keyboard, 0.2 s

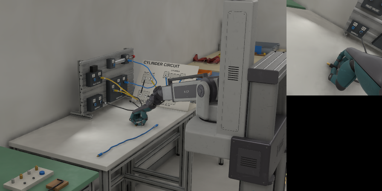R -30 814 2267, -11 97 -23, -92 -1 40, 0, tips 19 37 103, 20 57 103, 6 33 78, -8 29 71, -16 30 61. Base. Camera 809, 0 27 96, 100 0 0

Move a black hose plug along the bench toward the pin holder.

> a3 r9 s6 thumb 1 5 -3 index 1 -4 -4 middle 1 0 -2 ring 0 -1 -2
